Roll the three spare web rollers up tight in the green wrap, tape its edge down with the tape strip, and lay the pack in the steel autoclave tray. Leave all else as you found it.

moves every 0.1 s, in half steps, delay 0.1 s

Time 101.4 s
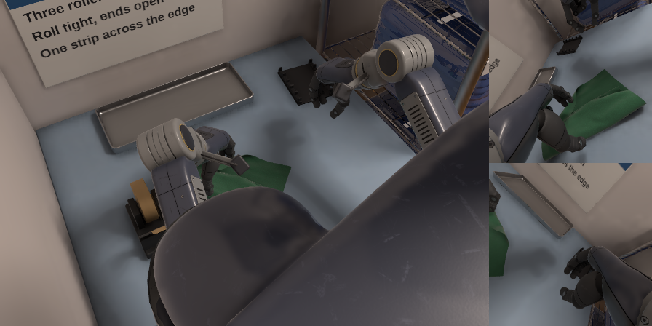C552 R540676426495600507438491578024t515527624i524566625m506566625r490540566l478539559e590665343 L485685391501600503466503406068t515495625i524412626m506411625r490460566l479461559e494665299

L502528500
L502532500
L502528498
L501524496
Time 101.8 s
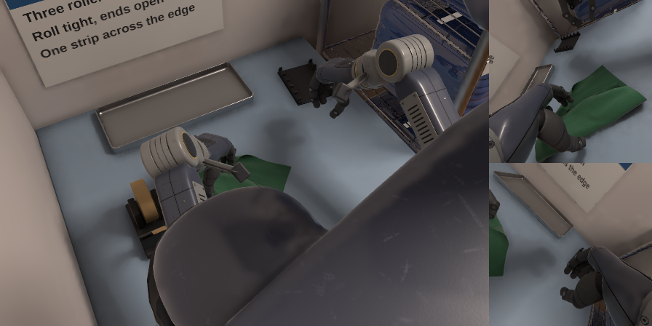C552 R540676426495600507438491578024t515527624i524566625m506566625r490540566l478539559e590665343 L485691392501600502466503406069t515495625i524412626m506411625r490460566l479461559e495665297

L502520498t500498500i500502500m500503500
L500514498t500496500i500504500m500505500
L499504496t500496500i500504500m500505500
Lt500496500i500504500m500504500
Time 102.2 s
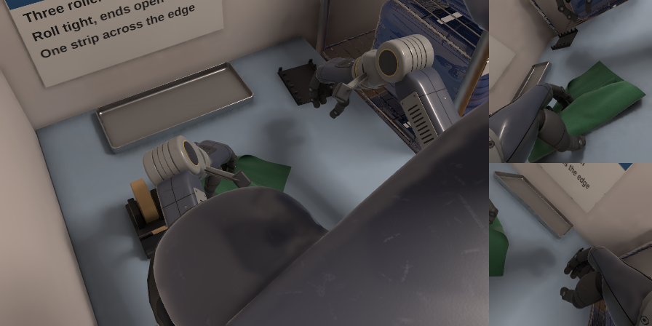C552 R540676426495600507438491578024t515527624i524566625m506566625r490540566l478539559e590665343 L485694391501600503466503406063t515492625i523414626m506415625r490460566l479461559e496665296

L499498494i500501500m500501500
Lt500493500i500503500m500503500r500499498l500499498
Lt500491500i500504500m500505500r500500497l500500497
L502500500t500492499i500505499m500505499r500500497l501500497
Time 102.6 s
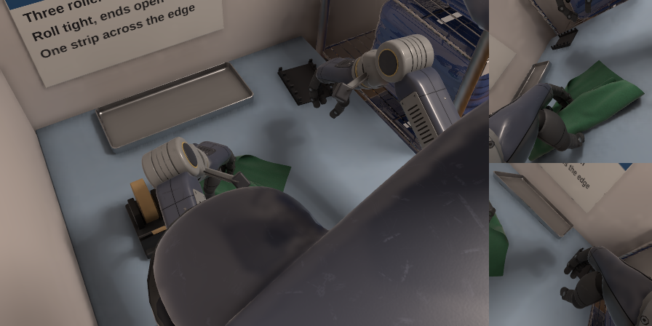C552 R540676426495600507438491578024t515527624i524566625m506566625r490540566l478539559e590665343 L485694391501600503466503406054t515487625i523417626m506418625r490460565l479461558e496665296

L514498500500492500500t500493499i500505499m500505499r500500497l501500497
L530498499498482500500t500493499i500505500m500506499r500500497
L540498499498480500500r500500497l500500498
L540498499498478500500i500505500r500500497l500500498
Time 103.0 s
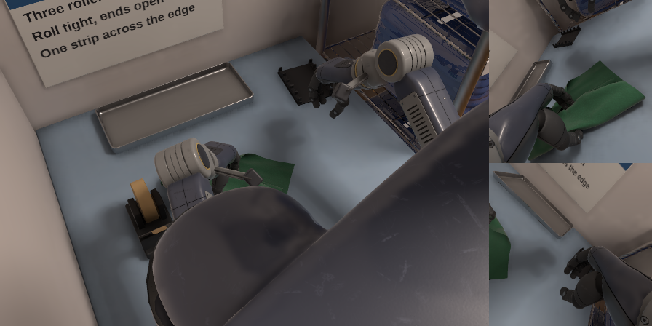C552 R540676426495600507438492578024t515527624i524566625m506566625r490540566l478539559e590665343 L489694391500600502474502403047t515484624i524421625m506422625r490460561l479461555e497666294

L534500496498478500500t501492499m500505499l500500498
L525498494498478500500r500499498l500499498
L519500491500476500500t501491499m500505499
L516500489500474500500l500499499
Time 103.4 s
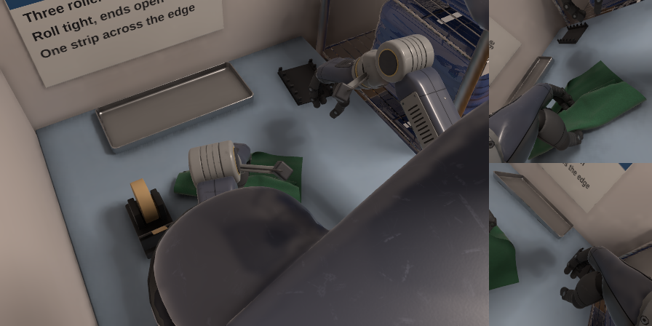C552 R540676426495600507438491578024t515527624i524566625m506566625r490540566l478539559e590665343 L496694390500600500491500400047t515484624i524422625m506422625r491460558l479460552e499666291

L516500487500476500500r499499499l500499499
L514500487500476500500
L512500488500476500500r499499499l500499499
L510500486500476500500r500499499
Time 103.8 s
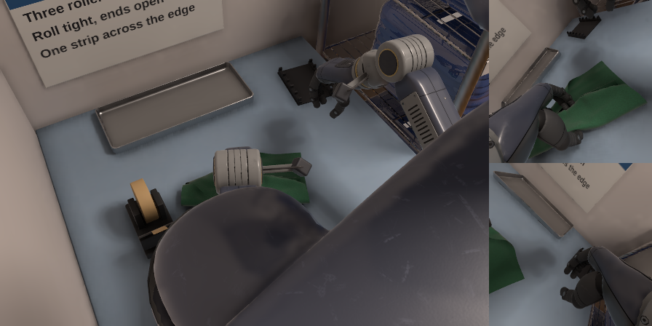C552 R540676426495600507438491578024t515527624i524566625m506566625r490540566l478539559e590665343 L499694388500600501513501401047t515484624i524422625m506422625r490459557l478459551e500666287

L510500486500476500500r500498499
L510500486500476500500
L508500485500478500500
L506500485500478500500m500505499
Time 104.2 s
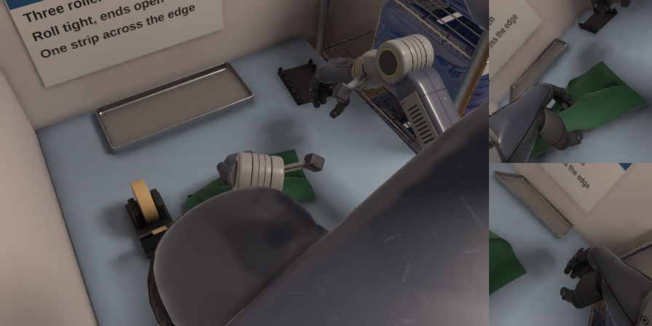C552 R540676426495600507438491578024t515527624i524566625m506566625r490540566l478539559e590665343 L501694385500600501531501405046t515484624i524422625m506422625r490457556l478458551e501666285

L506502485498478500500i499505499
L506502485498480500500
L504502487500486500500
Li500504500
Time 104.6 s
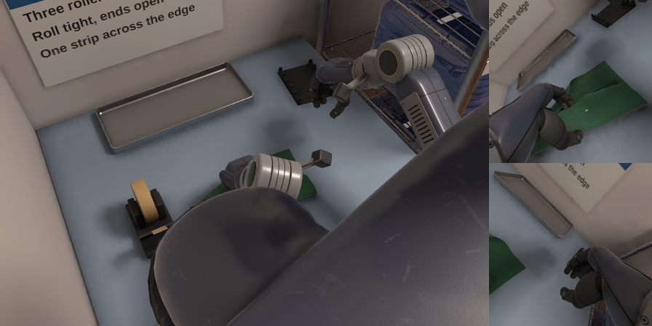C552 R540676426495600507438491578024t515527624i524566625m506566625r490540566l478539559e590665343 L502694383500600501544501410045t515483624i523423625m506423625r490457556l478458551e501666284

hold
hold
Lm500505499
hold
hold
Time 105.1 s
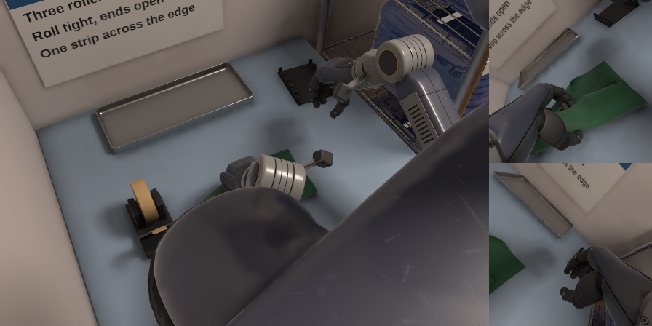C552 R540676426495600507438491578024t515527624i524566625m506566625r490540566l478539559e590665343 L502694382500600501544501410045t515483624i524423625m506423625r490457556l478458551e501666284

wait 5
Ll500500501
Lr500500501
Lm500505500
hold
Lt501493499l501500500
hold
Lt500494499i500503500m500504499
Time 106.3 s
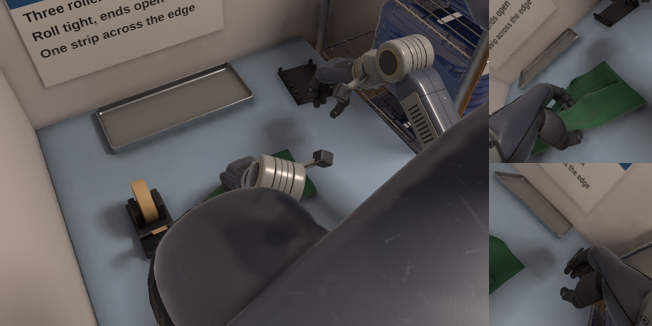C552 R540676426495600507438491578024t515527624i524566625m506566625r490540566l478539559e590665343 L502694382500600501544501410045t515483624i524423625m507423625r490457557l478458552e501666284

Lt500495500r500501501l500501501
Lr500501502l500501502
hold
Li500502500r500500502
Lt500495500m500503500l501500501
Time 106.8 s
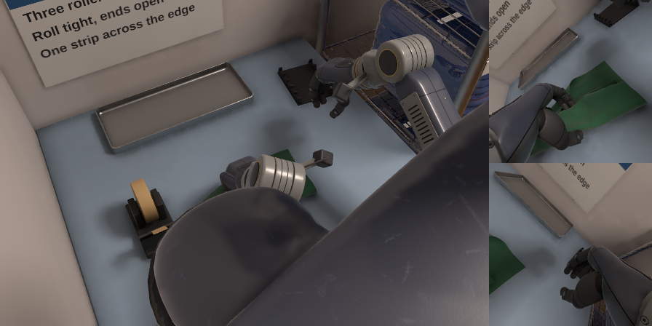C552 R540676426495600507438491578024t515527624i524566625m506566625r490540566l478539559e590665343 L502694383500600501544501410045t515484624i524424625m507424625r490458559l478459553e501666284

Lt500496500r500501501
Lr500501501l501501501
Ll500501501
Lr500500501l500501501
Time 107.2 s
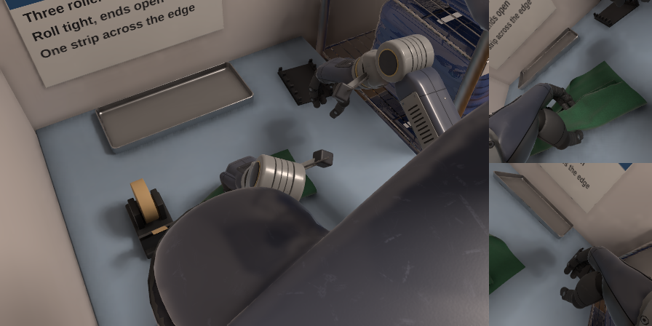C552 R540676426495600507438491578024t515527624i524566625m506566625r490540566l478539559e590665343 L502694382500600501544501410045t515484625i524423625m507423626r490459560l479460554e501666284

Lt500497499r500500502l500500501
Ll500500502
L500504498498498500500i500501500m500502500
L500502498498492500500t500496500i500502500m500503499
L502502498500488500500t501494500i499503500l501500500
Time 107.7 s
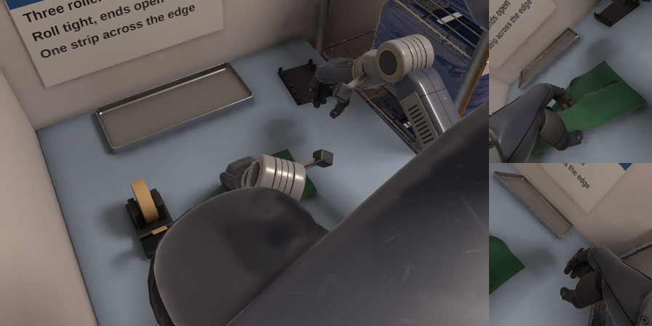C552 R540676426495600507438491578024t515527624i524566625m506566625r490540566l478539559e590665343 L502694382500600501546501411046t515484624i524423625m507423626r490459562l478460557e500666285

L502502498500488500500t501493500m499504499r500500499l501500499
L500502498498492500500t501495500i499501500m499503500
Lt501501500i500496500m499497500r500500501l500500501
Lt501507500i500491500m500492500r500501503
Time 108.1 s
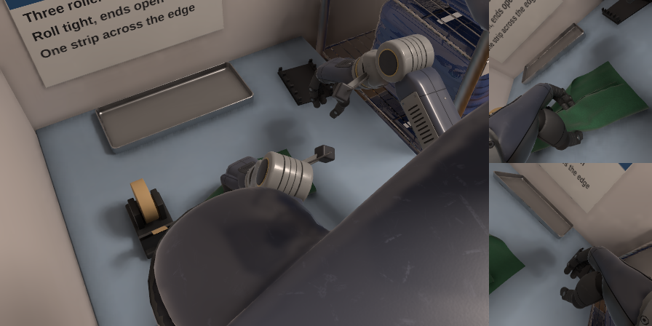C552 R540676426495600507438491578024t515527624i524566625m506566625r490540566l478539559e590665343 L502694382500600501552501415046t514484625i523424625m506423625r490459562l479460556e500666286

L500502498500500500500t501508500i500491500m500491500
Lt500507500m500493500r500500502l500500502
Lr500500502
Lm500499500
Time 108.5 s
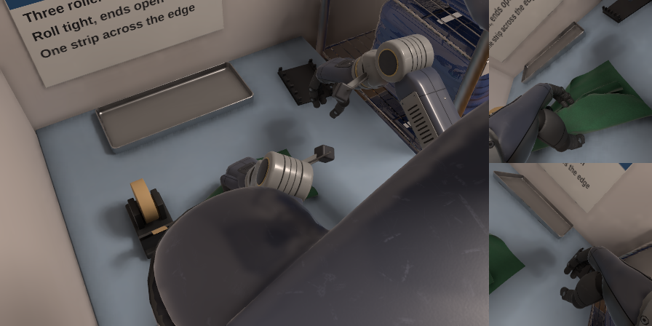C552 R540676426495600507438491578024t515527624i524566625m506566625r490540566l478539559e590665343 L502694382500600500553500415062t515491625i523415625m506415625r490460565l479460558e500666286

hold
hold
hold
hold
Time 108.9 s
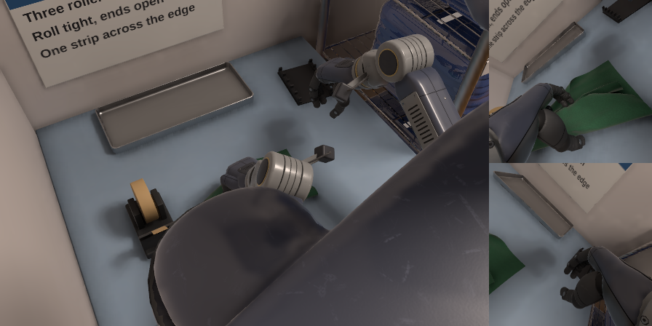C552 R540676426495600507438491578024t515527624i524566625m506566625r490540566l478539559e590665343 L502694382500600500552500415064t515493625i523414625m506414625r490460566l478460559e500666286

hold
L500482498
L500458498
L508454485504502501500
